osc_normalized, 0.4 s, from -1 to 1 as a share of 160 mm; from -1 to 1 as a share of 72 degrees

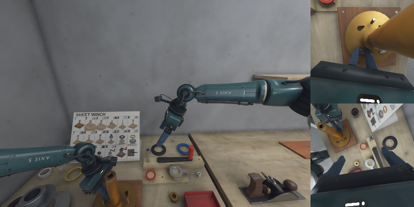R 474 -168 266, 19 39 -90, 90 -44 0, 110. L 442 68 59, -17 -30 -94, -87 50 0, 20. Base. Head -18 19. Camera 118 -28 542, 90 -28 -33, -30 -95 0

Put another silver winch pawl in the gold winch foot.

[0.000, 0.000, 0.000, 0.000, 0.000, 0.000, -1.00, 0.001, 0.000, 0.000, 0.002, 0.006, 0.000, 0.44, 0.000, 0.000, 0.000, 0.000, 0.000]
